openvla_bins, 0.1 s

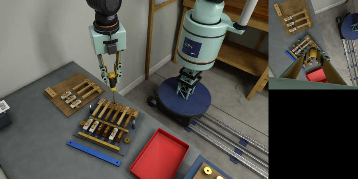R -99 -48 818, -1 70 72, 94 -24 25, 31. Base. Camera 785, 1 -70 -72

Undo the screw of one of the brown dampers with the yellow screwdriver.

128 130 130 128 125 123 31 128 128 128
